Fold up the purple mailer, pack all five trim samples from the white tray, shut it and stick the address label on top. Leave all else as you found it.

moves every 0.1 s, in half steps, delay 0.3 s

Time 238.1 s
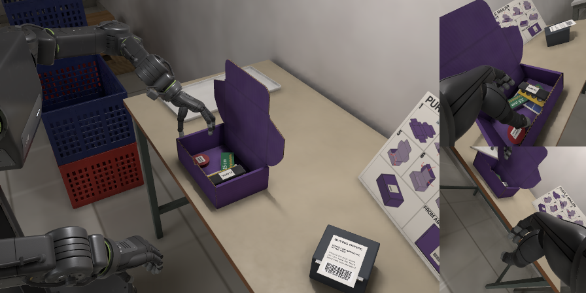C537 R463659366506600507563491577026t513520604i518559606m504558605r489559602l477561592e389589311 L481657477509595471400508496067t513500605i518421605m503421606r489420602l477421590e410619551

B505463531
B504470525
B503477519
B502485512
B501493506
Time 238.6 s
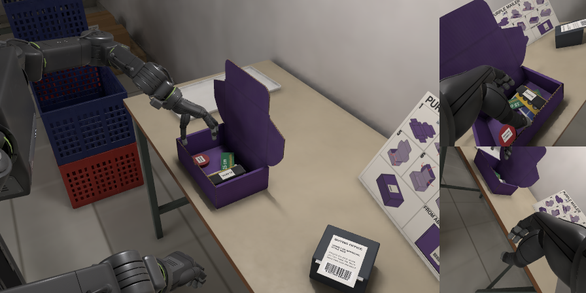C537 R481660358505600507552491585026t513520604i518559606m504558605r489559602l477561592e413589295 L483657471513595473402508482067t513500605i518421605m503421606r489420602l477421590e403619535

hold
hold
hold
hold
hold
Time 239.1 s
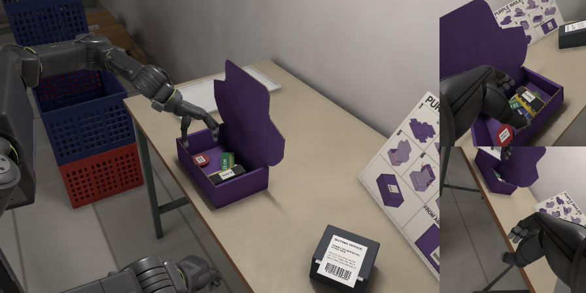C537 R485659357505600508550491586026t513520604i518559606m504558605r489559602l477561592e417589292 L484657470514595473403508479067t513500605i518421605m503421606r489420602l477421590e402619533

hold
hold
hold
R518488536510506510500 L501490533492496497500t500497500i500505500m500504500r501504500l500505501
R538476571519510520500 L503480564482494493500t500491500i500511500m500510500r501509500l500510501
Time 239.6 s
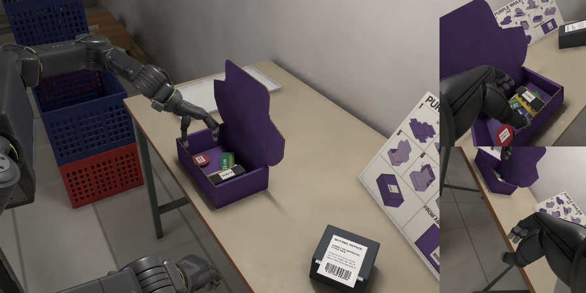C537 R485659357505600508550491586026t513520604i518559606m504558605r489559602l477561592e417589292 L484657470514595473403508479067t513500605i518421605m503421606r489420602l477421590e403619532

R552470600526514527500 L497468583475492491500t500489500i500513500m500512500r500511500l500512501
R553470610528516529500 L487462587470490490500t500490500i500512500m500512500r500511500l500510500
R552472611529516527500 L477456586470490490500t500490500i500510500m500512500r500512500l499508500
R549474611529516527500 L470454582470490490500t500490500i500505500m500506500r500505500l500504500
R551476610529516527500 L469456583470490490500t500495500i500504500m500505500r500505500l500503500
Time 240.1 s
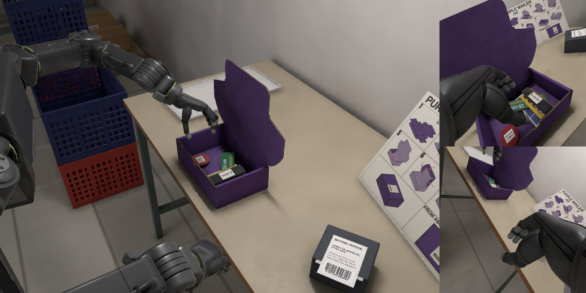C537 R491656369494598518556488582026t513520604i518559606m504558605r489559602l477561592e430598295 L484653479518591464404509475047t513492605i518433605m503431606r490429602l477433592e392618537

R553478610529518527500 L470458584470490490500t500493499i500505499m500504499r500503500
R556480610529518527500 L476462587470490490500t500499500i500502500m500502500
R558482608529518527500 L480466589470490490500t500492498i500503499m500502499r500502500
R561482606529516527500e575542575 L484472590470490490500t500500501i500499500m500499500
R565484604529516527500e569540580 L489476592470490490500t500501500
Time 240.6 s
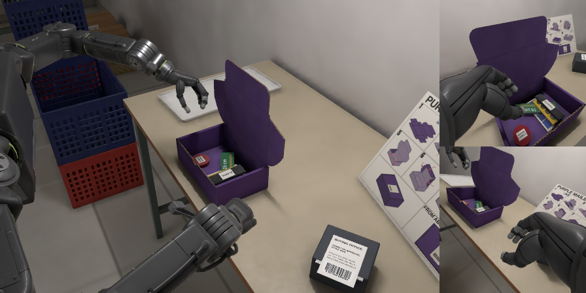C537 R502651394477588540568485571026t513520604i518559606m504558605r489559602l477561592e449612306 L479644497528579446407510465026t513481604i518442605m503441605r490439602l477439592e373612542

R569484600529518527500 L496482593470490490500i500498501
R573486599529518527500 L503488595470488490500t500501500
R578486595529518527500 L510494594470488490500
R579488590529518527500 L517502592470488490500
R582490585529518527500 L527512585469490488500
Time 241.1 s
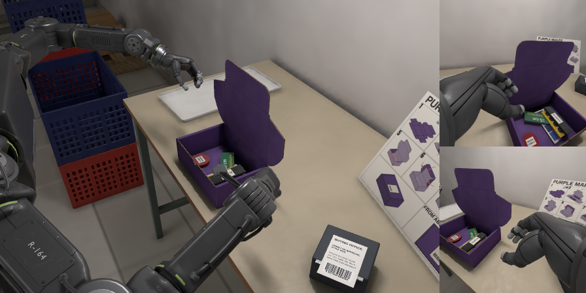C537 R516646417465571561579487560026t513520604i518559606m504558605r489559602l477561592e464621324 L477638517538563433410508457026t513480604i518441605m503441605r490441602l477439592e364610543

R581492580529518527500 L537520576469490488500e543542492
R572496575529518527500 L547530549472490488500
R557502565526518524500 L552534522475490491500
R535504542520514517500 L538526502483492494500
hold
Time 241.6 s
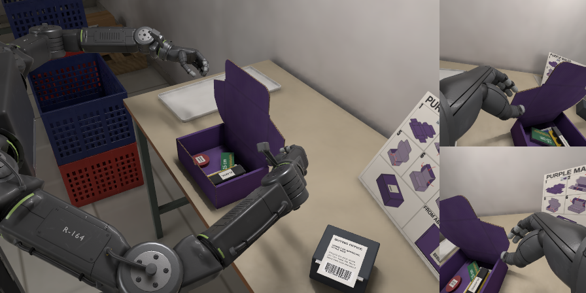C537 R534643437460547579588494548026t513520604i518559606m504558605r489559602l477561592e473628347 L483640536548543423414503449026t513480605i518441605m503441605r490441602l477439592e370618541

R504500501
hold
hold
hold
hold
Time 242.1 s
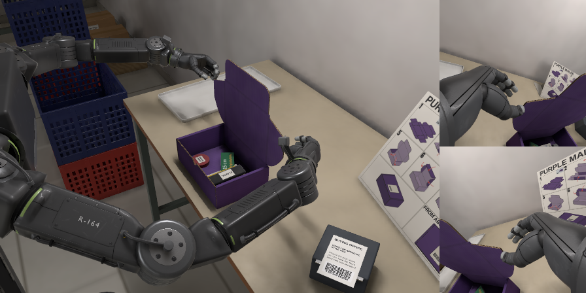C537 R540643445462534586591499541026t513520604i518559606m504558605r489559602l477561592e474630355 L490643537552534422417501445026t513480605i518441605m503441605r490441602l477439592e375622540

L500498494
R499496496 L500496494
L500496494
L499496496
hold
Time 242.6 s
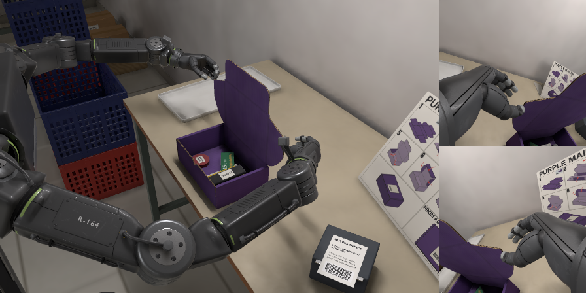C537 R541643445462534586591498541026t513520604i518559606m504558605r489559602l477561592e474630355 L490644537552534422417501445026t513480605i518441605m503441605r490441602l477439592e375622540

hold
R481508521500502500500t500503501i500494500m500496500r500495500l499496500 L507508473500498497500t500495500i500505500m500504500r500505500l500504500
R468518542501504499500t500504501m500495500e497508506 L519516451500494497500i500506500m500505500r500506500
R465520550501506499500t500504500r500495500l500495500 L524520444501492499500t500495500l500505500
R472516541t500504499i500497499m500499500 L519516454501494499500t500496499i500502499m500501500
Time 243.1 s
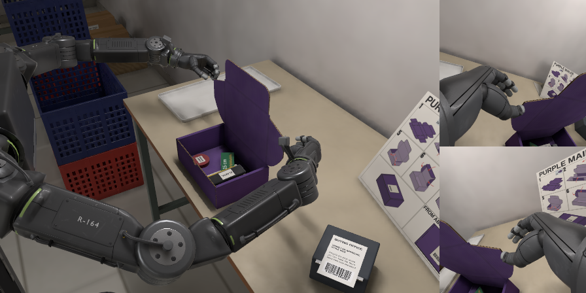C537 R540643446462534586591498541025t513520604i518558606m504558605r489559602l477560592e474631355 L490644536553534422417501445025t513479605i518442606m503441605r490441602l477439592e375622540

R481508524t500510497i500494498m500497499 L510508470501496499500t501489497i499506498m500502499
Rt500501500i500500499m500499500 Lt499500500i499500500m500502500
Ri500502500 Lt500502501i500499501
Ri500503501
hold
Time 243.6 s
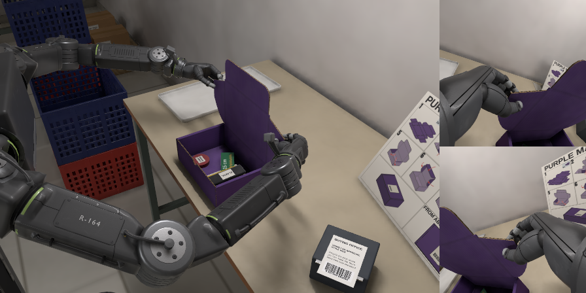C537 R535647454465534587592498538010t513529603i518550604m504553605r489554602l477555592e474632356 L494647528556534424419503441009t513469603i517450604m503446605r490446602l477444592e377624539

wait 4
R497498497
hold
hold
Rt500505500i500495500m500495500r500495500l500495500 Lt500494500i500506500m500505500r500506500l500506500
hold
Ri500495500m500495500r500495500l500495500 Lt500494500i500507500m500505500r500506500l500506500
Rt500504500i500495500m500495500r500495500l500494500 Lt500494500i500507500m500505500r500506500l500506500
Rt500504500i500495500m500495500r500495500l500495500 Lt500495500i500506500m500505500r500506500l500506500
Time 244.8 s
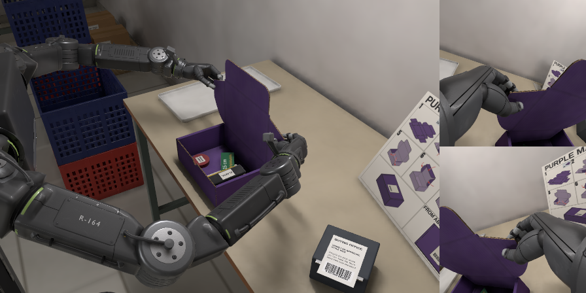C537 R535647454465534587592498538011t513527604i518551605m504551605r489552602l477553592e474632356 L494647528556534424419503441010t513472605i518449606m503449605r490449603l477447592e377624539

Rt500504500i500494500m500495500r500494500l500494500 Lt500498500m500505500
Rt500502500i500496500m500498500 Lt501491497i499506498m500501499r500503499l500506499
Rt501513495i499493497m500497498l500495500 Lt503476489i499511495m501503497r500504498
Rt503526487i499488493m500495496r501496498 Lt505465480i498516492m501506496r501505498
Rt505534480i498484491m500492495r501494497 Lt505464478i498517491m501507496r501505498l500501500
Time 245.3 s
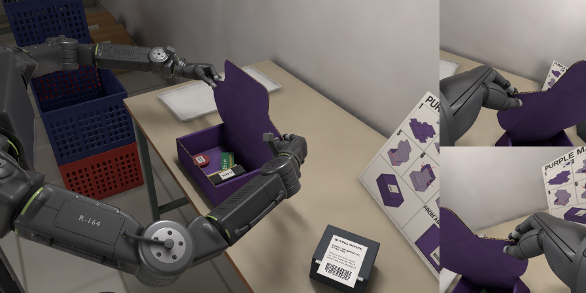C537 R535647454465534587592498538001t513531605i518544606m504544606r489545603l477545592e474632356 L494647528556534424419503441000t513469606i518457606m503456606r489456603l477455592e377624539

Ri498483491 Lt505464478i497520490m500508496l500501500
Ri496482491m501491496l500499500 Lt504466480r501507497e502524493
Rt504531482m502491495r502494497 L497498497i497522489e500540486
Rt504530482i498480490 Le500552480
Le503556477
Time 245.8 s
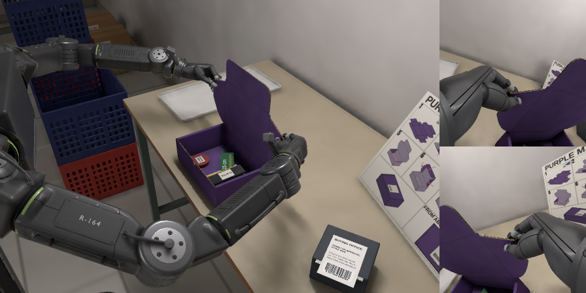C537 R535647454465534587592497538000t513535604i518544605m502544605r489544603l477541592e474632356 L494647528556534424419503441000t513465604i518456606m503455605r489456603l477460591e377624539

Le506562472
Le510568465
Le515572458
Le518564461
Re494518511
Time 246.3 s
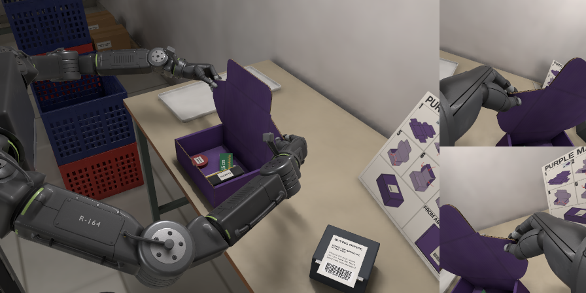C537 R535647454465534587592497538000t514534604i517544605m506544605r490543602l477540592e474632356 L494647527556534424419503441000t513465604i518456606m502456604r489457603l477460591e377636534

Re490528515
Re484536521
R493500496499512499500e483532500 L494500497500488500500
R489500494500528497500e485516470 L489500494501474499500
R483500491500538497500e491496448 L483500488503464497500e459494509
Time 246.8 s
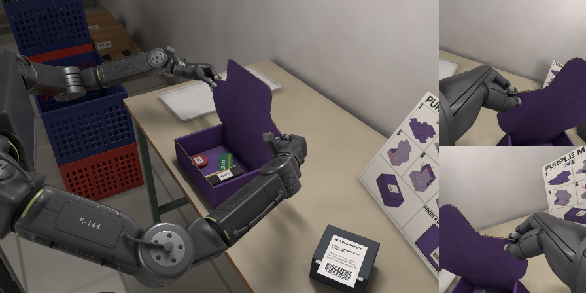C537 R535647454465534587592497538000t514534604i517544605m506544605r490543602l477540592e472636357 L494647527556534425419503441000t513465604i518456606m502456604r489457603l477460591e378644529

R476500493501538496500e492496452 L480500483503462497500
R470500495503536497500e478528471 L481500480501462499500
R467500498503538500500e458570499 L482500479499460499500
R467498498501542504500e443594525 L482500476496456501500
R466498499498546507500e437596544 L482500470493454504500
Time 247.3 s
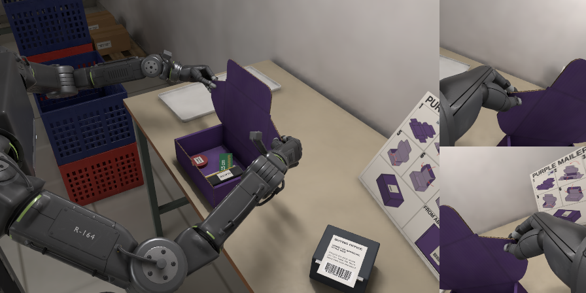C537 R533647453485535592598495518000t514535604i517544605m506544605r490544602l477540592e469638349 L492647526570535438433505426000t513465604i518456606m502456605r489457603l477460591e371646529

R465500504498546510500e440584556 L484500466490454507500t503466480m502508497r502507497l502501500
R460500508500546514500e445568564 L485502462489456508500
R460500514500544517500e452556571 L488502459486458508500e541554413
R459500518501544518500e458546577 L494502456483458508500e549544416
R461500523504542518500 L498502455482458507500
